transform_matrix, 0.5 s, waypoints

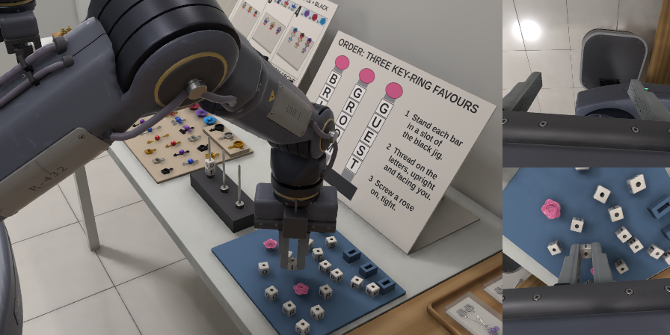R 548 -122 37, 0 0 -100, 87 -50 0, 13. L 262 216 230, 0 0 -100, 0 -100 0, 110. Base. Camera 230 -654 615, 35 75 -56, 91 -42 0
right matrix: 0.499 0.866 0.003 0.548 0.866 -0.499 -0.001 -0.122 0.001 0.003 -1.000 0.037; gripper: 0.013
left matrix: 1.000 0.000 -0.003 0.262 0.000 -1.000 0.000 0.216 -0.003 0.000 -1.000 0.230; gripper: 0.110
base: 0.000 0.000 0.000

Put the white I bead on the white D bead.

right matrix: 0.667 0.745 0.003 0.542 0.745 -0.667 0.000 -0.062 0.002 0.002 -1.000 0.121; gripper: 0.007
left matrix: 1.000 0.000 -0.001 0.261 0.000 -1.000 0.000 0.217 -0.001 0.000 -1.000 0.230
